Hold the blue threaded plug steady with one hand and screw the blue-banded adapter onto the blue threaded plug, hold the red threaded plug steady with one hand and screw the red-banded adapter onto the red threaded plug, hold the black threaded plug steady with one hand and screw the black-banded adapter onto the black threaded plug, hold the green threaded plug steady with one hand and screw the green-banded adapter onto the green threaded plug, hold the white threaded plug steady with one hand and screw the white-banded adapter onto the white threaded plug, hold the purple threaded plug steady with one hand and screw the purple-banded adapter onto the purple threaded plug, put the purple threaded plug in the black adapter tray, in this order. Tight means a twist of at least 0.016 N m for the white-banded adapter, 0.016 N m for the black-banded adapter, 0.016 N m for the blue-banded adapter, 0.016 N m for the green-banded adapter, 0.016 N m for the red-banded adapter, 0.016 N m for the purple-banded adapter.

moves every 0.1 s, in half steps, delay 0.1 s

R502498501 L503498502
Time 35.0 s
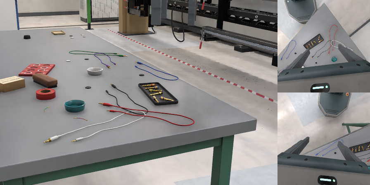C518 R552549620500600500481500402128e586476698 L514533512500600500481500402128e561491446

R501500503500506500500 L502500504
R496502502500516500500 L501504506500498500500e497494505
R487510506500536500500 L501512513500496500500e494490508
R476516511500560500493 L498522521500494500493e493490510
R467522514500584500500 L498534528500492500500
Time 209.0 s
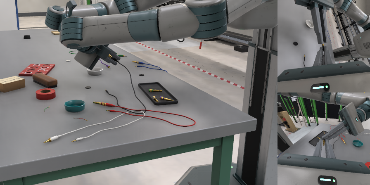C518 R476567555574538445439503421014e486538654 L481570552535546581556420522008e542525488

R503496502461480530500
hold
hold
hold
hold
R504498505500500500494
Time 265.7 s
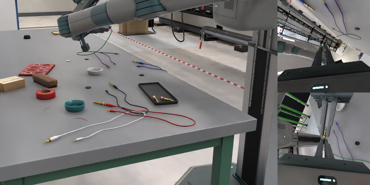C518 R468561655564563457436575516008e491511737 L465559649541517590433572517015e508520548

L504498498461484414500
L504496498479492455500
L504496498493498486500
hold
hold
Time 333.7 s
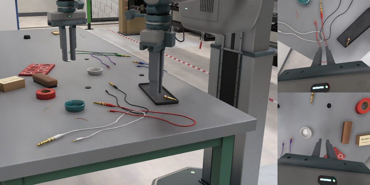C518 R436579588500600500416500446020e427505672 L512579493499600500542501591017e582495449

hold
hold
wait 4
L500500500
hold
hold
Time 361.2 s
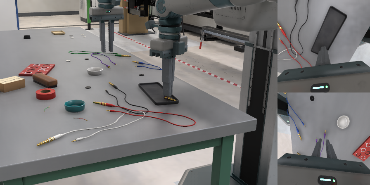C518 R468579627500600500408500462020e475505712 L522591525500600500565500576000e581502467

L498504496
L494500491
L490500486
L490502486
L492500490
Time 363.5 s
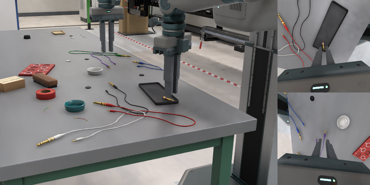C518 R468579627500600500408500462020e475506712 L524588520500600500565500576002e585499465

L480506516499502502495
L480514516
L485518512
L493520507500502500500
L498516503
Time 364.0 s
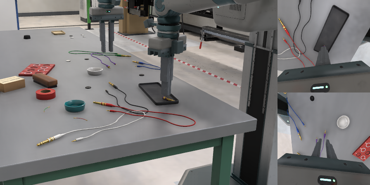C518 R468579627500600500408500462020e475506712 L520590522500600500566500576000e581501467

L502508504
L504502505
L507500507
L511500509
L511502509
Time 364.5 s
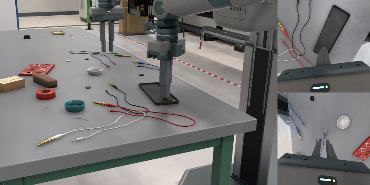C518 R468579627500600500408500462020e475506712 L520592523500600500566500575000e580501467

L509500508
L506498506
L505494503
L503486502
L503478499500500500514
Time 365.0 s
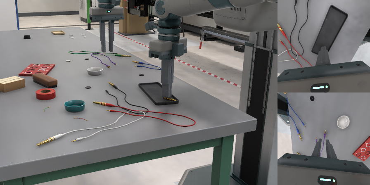C518 R468579627500600500408500462020e475506712 L522592524500600500566500575000e580501467

L509478494500500500513
L514482486500500500515
L519490482
L519492479
L514496486
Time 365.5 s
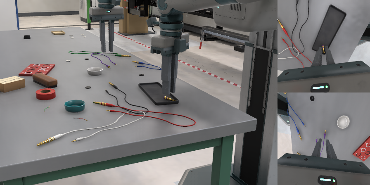C518 R468579627500600500408500462020e475506712 L524588522500600500566500575015e585500465

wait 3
L502498501
hold
hold
L498498503
L496500507
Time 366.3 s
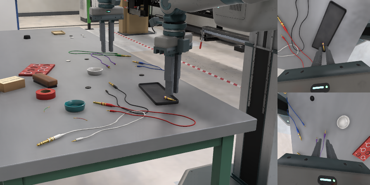C518 R468579627500600500408500462020e475506712 L525588520500600500566500575015e586500465

L488506514
L483512518
L483520518
L487526513e472512513
L493524507e484508506
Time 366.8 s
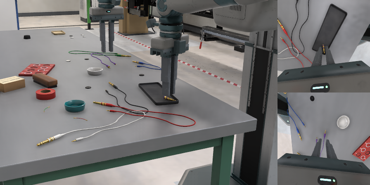C518 R468579627500600500408500462020e475506712 L522590523500600500566500575015e582501466

L498518503499502502500
hold
hold
L503500499500500500500
hold
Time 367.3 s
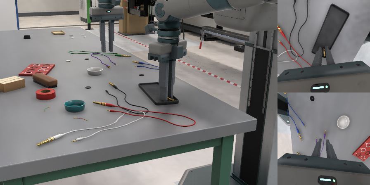C518 R468579627500600500408500462020e475505712 L521594524500600500567500574015e580502467

L503498499500500500485
L502498501
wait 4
L501496503
L498496503
L492492509
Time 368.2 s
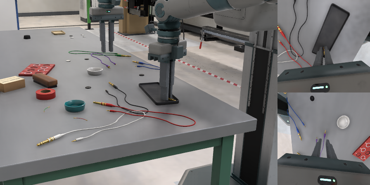C518 R468579627500600500408500462020e475505712 L521594524500600500567500574008e580502467

L485492512
L481494514
L481500514
L487504513
L492504509
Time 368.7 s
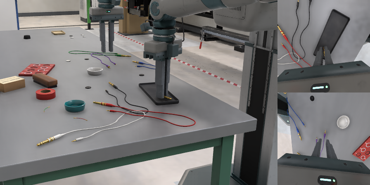C518 R468579627500600500408500462020e475505712 L517593526500600500567500574008e576502469

hold
L499500502500500500514
L502498501500500500507
hold
hold
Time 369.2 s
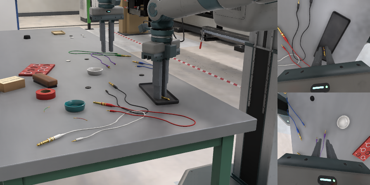C518 R468579627500600500408500462020e475505712 L517594527500600500567500574015e575502470

hold
L502494501
L503490499
L504480498
L509472494
L515472488
L521476483
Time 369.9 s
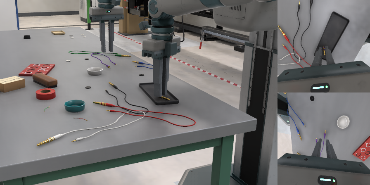C518 R468579627500600500408500462020e475505712 L517590526500600500567500574015e577500469

L521484483
L515490488
L509494494
hold
hold
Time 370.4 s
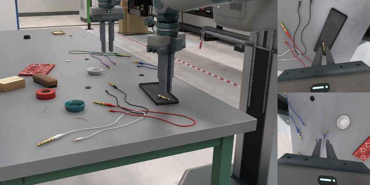C518 R468579627500600500408500462020e475505712 L520588523500600500567500574015e580500467

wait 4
R501504498
R502510497
R503522492
R504532491 L502500501
R503544488 L503504499
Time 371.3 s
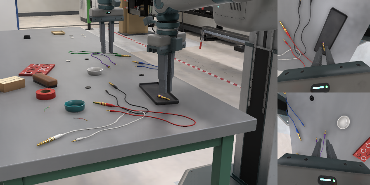C518 R468582626500600500408500462020e474507711 L520588523500600500567500574015e580499467

R502552489 L503510499
R503554492500502500500 L503520499
R502548497 L502528501500498500500
R502536497 L502528501
R501524498 L502522501
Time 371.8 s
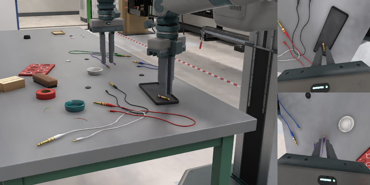C518 R469592624501600500407501463020e474513708 L520592523500600500566500575015e580502467

L504512501
hold
hold
L502498501
hold
